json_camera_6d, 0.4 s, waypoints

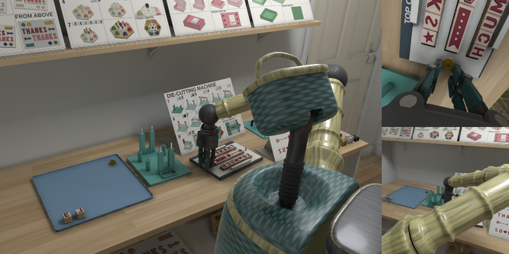R 67 155 1619, -3 89 45, 63 36 -69, 25. Camera 914, 3 -89 -45
{"arm": {"position": [0.067, 0.155, 1.619], "rotation": [0.777, -0.258, 0.574, 0.629, 0.365, -0.687], "gripper": 0.025}}

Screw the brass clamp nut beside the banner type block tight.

{"arm": {"position": [0.063, 0.149, 1.631], "rotation": [0.999, 0.043, -0.030, -0.047, 0.455, -0.889], "gripper": 0.021}}
